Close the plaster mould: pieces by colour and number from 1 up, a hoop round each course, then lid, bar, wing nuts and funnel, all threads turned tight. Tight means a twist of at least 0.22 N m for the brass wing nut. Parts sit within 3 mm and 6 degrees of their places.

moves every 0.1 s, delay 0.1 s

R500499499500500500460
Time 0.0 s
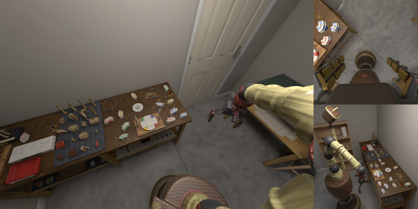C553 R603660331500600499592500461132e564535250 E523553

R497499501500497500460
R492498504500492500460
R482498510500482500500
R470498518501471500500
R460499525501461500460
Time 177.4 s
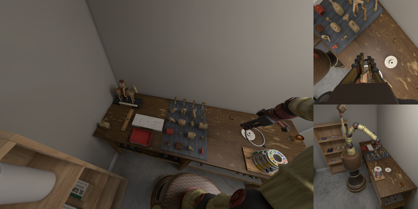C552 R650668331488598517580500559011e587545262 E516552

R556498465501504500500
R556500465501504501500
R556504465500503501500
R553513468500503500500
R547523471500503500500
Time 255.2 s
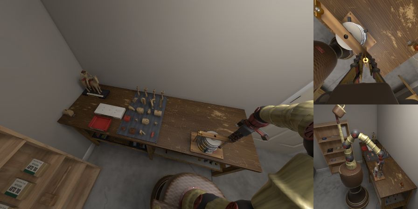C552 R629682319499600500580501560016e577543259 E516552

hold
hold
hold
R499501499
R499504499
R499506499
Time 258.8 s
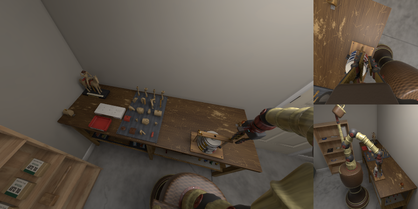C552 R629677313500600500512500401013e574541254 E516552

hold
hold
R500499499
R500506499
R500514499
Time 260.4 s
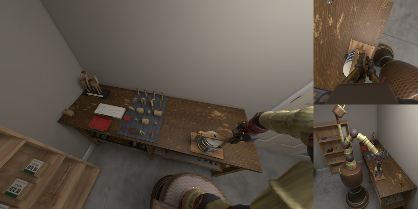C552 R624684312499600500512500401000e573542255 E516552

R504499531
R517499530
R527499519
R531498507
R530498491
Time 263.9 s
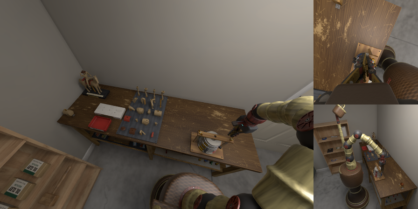C552 R632684323499600499512499401000e581546264 E516552

R507499469
R486499476
R468499485
R457499493
R457499497
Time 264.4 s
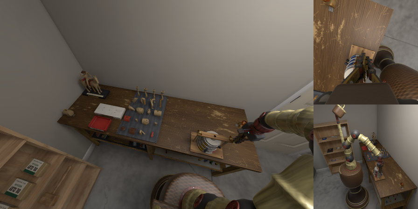C552 R632685313500600500512500401000e578544258 E516552

R471498511
R488499525
R505500532
R517500530
R527499519
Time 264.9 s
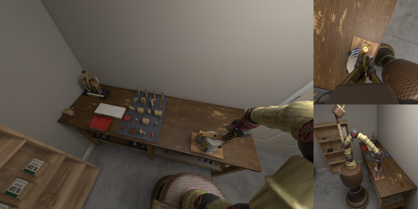C552 R622685320500600499512499401000e575543261 E516552

R529496508
R520487500
R508477498501498499535
R498480492501490499500
R492490487500480500500
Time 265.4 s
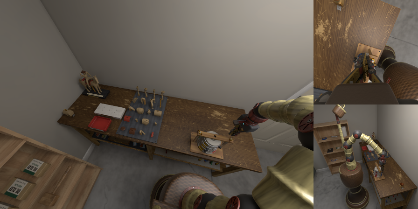C552 R631681325500600500513500401000e578545263 E516552

R492498484500475500500
R493500485500475500540
R496500490500484500539
hold
hold
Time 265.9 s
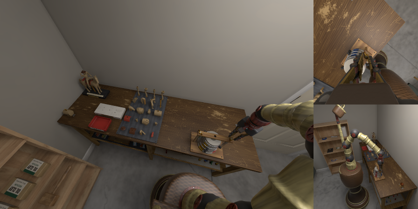C552 R629679319500600500546500411022e576542258 E516552

hold
R499498499
R499500498
R499508498
R499517499
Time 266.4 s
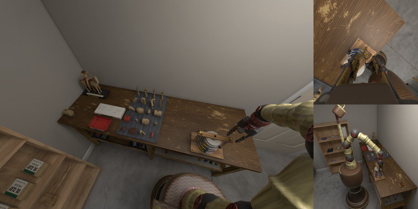C552 R629679319500600500547500411044e576542258 E516552

R500517499
R500512499
hold
hold
hold
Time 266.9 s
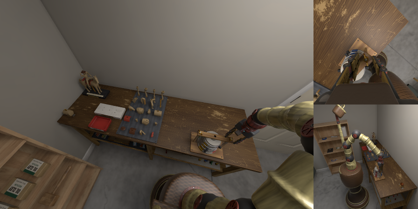C552 R629686318499600500546500411044e578545261 E516552

hold
R499499500
hold
hold
hold
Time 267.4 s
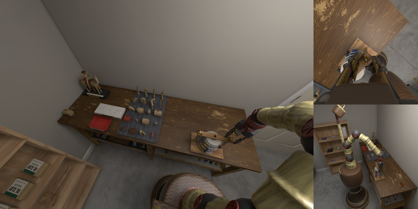C552 R629686319500600500546500411044e578545261 E516552

hold
R499498499500500500463
hold
hold
hold
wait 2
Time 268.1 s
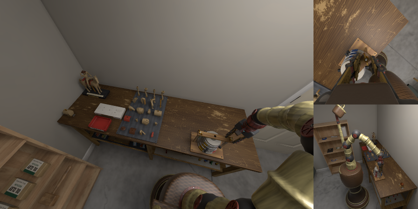C552 R629686319500600500546500411032e578545261 E516552

hold
hold
hold
hold
R498498501500511500500
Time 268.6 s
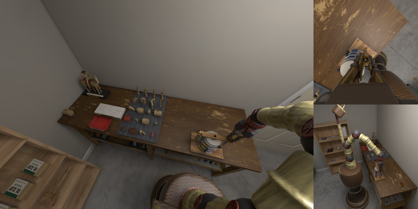C552 R629686319500600500546500411015e578545261 E516552

R498498501500531500500
R498498501500547500500
R498498501500554500500
R498498501501555500500
R498498501501555500500
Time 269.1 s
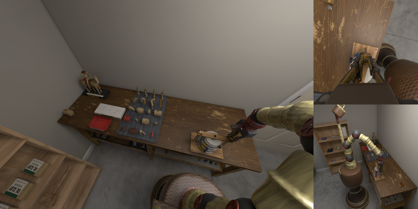C552 R629686319500600499494499400015e578545262 E516552

R499498501500555500500
R499498501500555500500
R499498501500555499500
R499498501501555499500
R499498501501544499500
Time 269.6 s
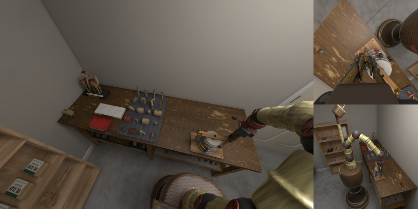C552 R629686319499600499416499446015e579545262 E516552

R499498501501524500500
hold
hold
R499498501501513500500
R499498501501523500500
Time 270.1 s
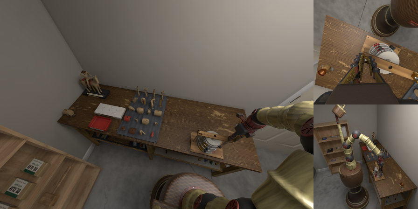C552 R629686319499600499402499482015e579545262 E516552

R499498501501520500500
hold
hold
hold
R499498501501502500521
hold
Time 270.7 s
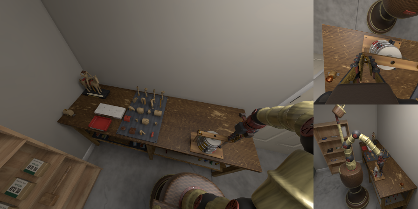C552 R628686319499600499400499502015e579545262 E516552

hold
hold
hold
hold
hold
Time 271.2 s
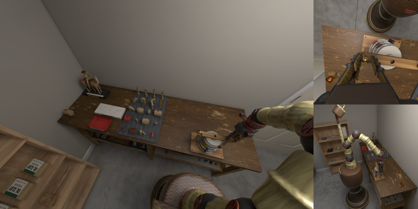C552 R629686319499600500400499504036e579545261 E516552

hold
hold
hold
hold
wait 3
R500498498
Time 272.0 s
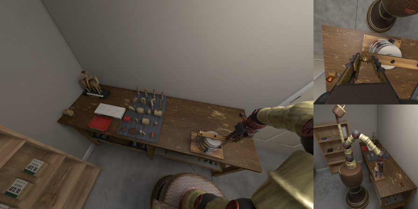C552 R629686319499600500400499504036e579545261 E516552

hold
hold
hold
R499491499
R499484500500500499533
R502478501
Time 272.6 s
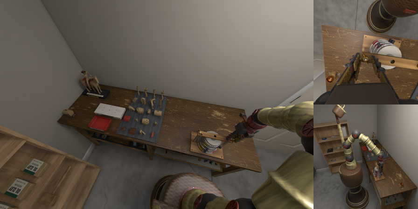C552 R629686318499600500400499504036e578544261 E516552

R506480504
R518486513
R531494523
R543500532
R552500537
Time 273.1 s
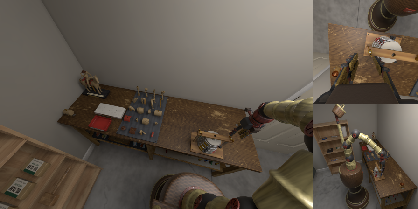C552 R634678323500600500400500504053e581544263 E516552

R555499539500500500500
R554499539
R554503539
R554510539
R552522539
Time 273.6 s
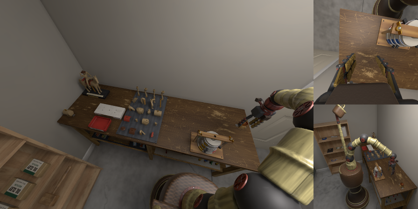C552 R662679343499600499400499504069e598557278 E516552

R549533538
R546543535
R542547531
R534546525
R526540519
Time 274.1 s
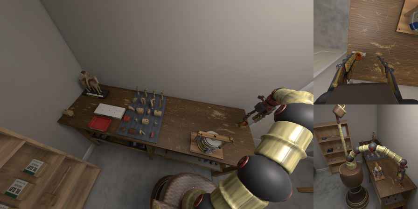C552 R686697361498600499400498504069e618584294 E516552

R514528511
R505517504
R500506500
hold
hold
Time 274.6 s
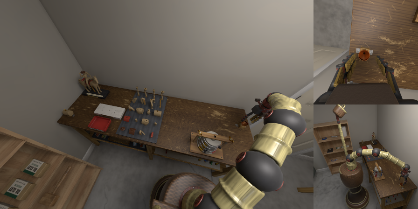C552 R694711366499600499400499504069e624599299 E516552

hold
R501504499
R504510499501500500500
R503519498
R501523499501500500469
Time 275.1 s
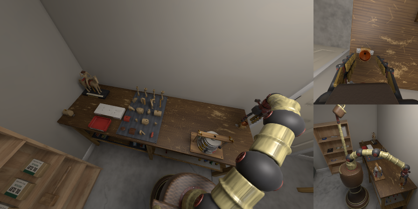C552 R695713367500600500400500504069e625601300 E516552

R499520499500500499500
R499513499500500499465
R498506499
hold
hold
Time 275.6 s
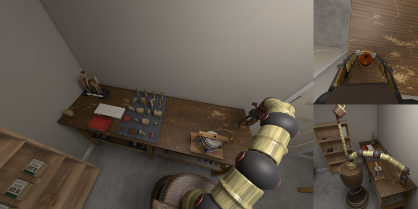C552 R695722366500600500400500504063e626606300 E516552

hold
hold
hold
hold
R498496499
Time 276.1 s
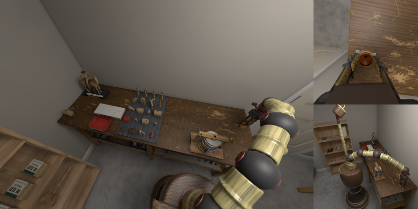C552 R696722366500600500400500504046e626606301 E516552

R498491499
R499483499
R499468499
R497455498
R491442495
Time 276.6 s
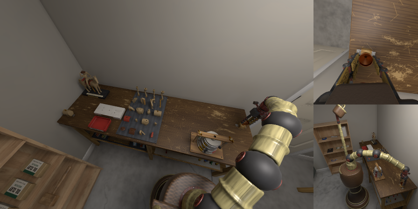C552 R695717366500600500400500504045e625602300 E516552

R482437491
R472437487
R463441483
R456447480
R451453477499501501500
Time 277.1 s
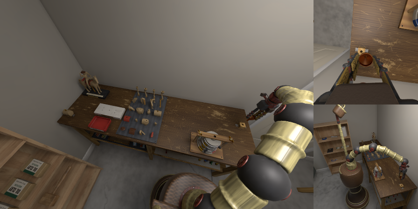C552 R688691363501600501400501504045e615579292 E516552

R446463475
R442472474
R439484473
R439493472
R438499471
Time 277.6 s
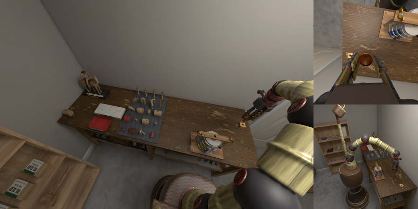C552 R660671351501600501400501505045e596556279 E516552

R439499472
R439499472
R439499472
R439499471
R440499472
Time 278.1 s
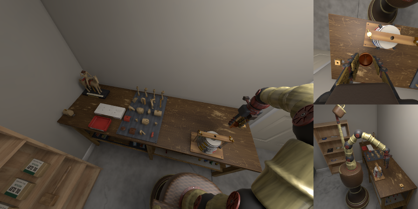C552 R631671337501600501400501505045e578544265 E516552

R445499474
R452499478499501501500
R466499484
R479500490
R491500495
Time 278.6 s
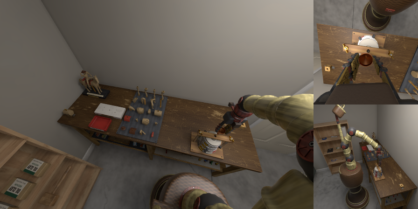C552 R607670326501600500400501505045e565538253 E516552

R497500497500500501500
hold
hold
hold
hold
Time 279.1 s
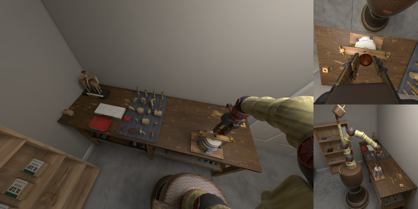C552 R604671325500600500400500505045e563538251 E516552

hold
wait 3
R502502498
R503506498500500501500
R503509498
R502509499
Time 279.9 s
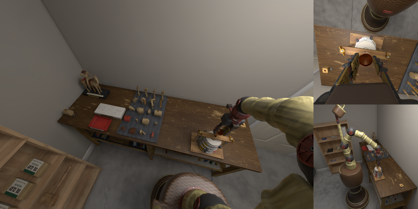C552 R604672325500600500400500505045e564538252 E516552

R500509499
R499507499
R499504498
hold
hold
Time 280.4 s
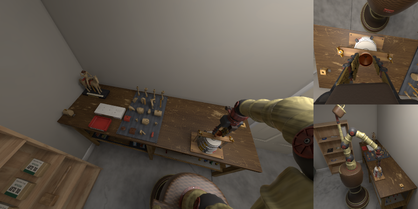C552 R604677325499600500400499505045e566540255 E516552

hold
hold
hold
R501498499
hold
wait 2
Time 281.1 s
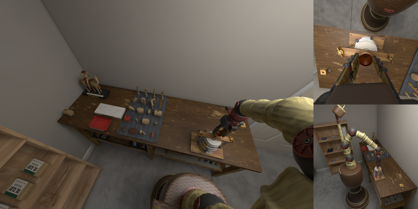C552 R605677325499600500400499505045e566540255 E516552

R500501499
R500503499
R500505499
R500506499
R500508498
R500509498
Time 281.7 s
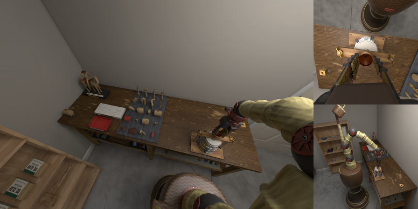C552 R605679325499600500400499505045e566540256 E516552

R500507499
R500504500
R499501499
hold
hold
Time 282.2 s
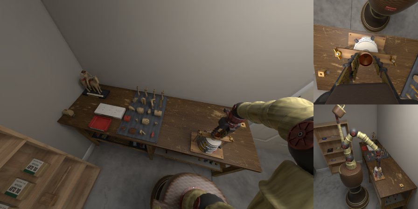C552 R605682325500600500400500505045e567541258 E516552

R500500499500500500512
R500499499500500500517
hold
R501499499
hold
hold
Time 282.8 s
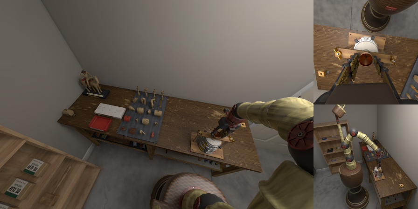C552 R605682325500600500400500505049e567541258 E516552

hold
hold
hold
R500491499
R500482499
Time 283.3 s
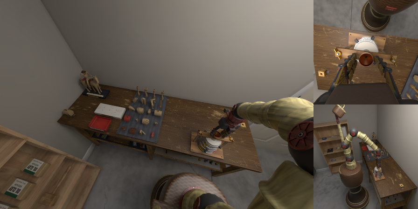C552 R605682325500600500400500505062e567541258 E516552

R500466499
R499457496
R497454489
R495461479
R491471464
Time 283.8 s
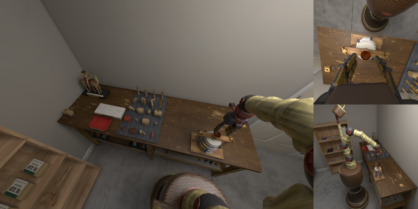C552 R604665322500600500400500505062e562537248 E516552

R488479451
R487484445
R488486449
R492490462
R495494477
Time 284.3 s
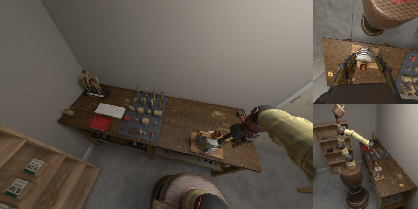C552 R599655300500600501400500505062e549534226 E516552

R499497490
hold
R501499499
hold
hold
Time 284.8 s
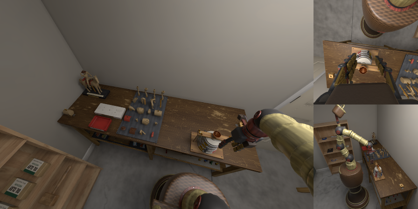C552 R598655296500600500400500505062e545534221 E516552

hold
hold
hold
hold
hold
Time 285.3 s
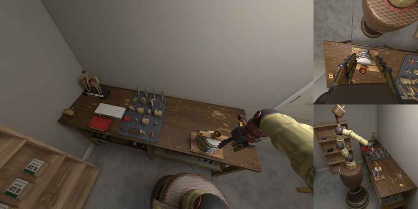C552 R598655296500600500400500505062e545534222 E516552

hold
hold
hold
hold
hold
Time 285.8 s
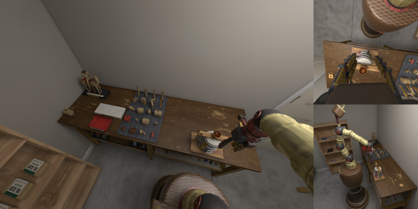C552 R598655296500600500400500505062e545534222 E516552

done
